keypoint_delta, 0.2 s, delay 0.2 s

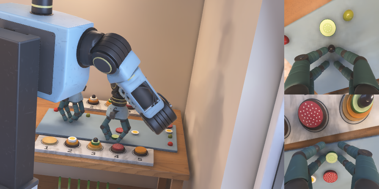R -9 776 1558, -2 100 -7, -98 0 22, 26, tips 19 -21 130, 19 21 130, -19 22 131, -19 -22 131. L -199 778 1689, 1 100 0, 89 0 -46, 14, tips 19 15 130, 19 -15 130, -19 -12 130, -19 13 130. Base. Camera 804, 5 35 93, 99 -13 0

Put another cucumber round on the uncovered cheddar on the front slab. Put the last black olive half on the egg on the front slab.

R506481494496500500504500498t500501500i500498500m500496499r500504499 L501497500495499501503499497t500498499i500502499m500501500r500499500 B500500500
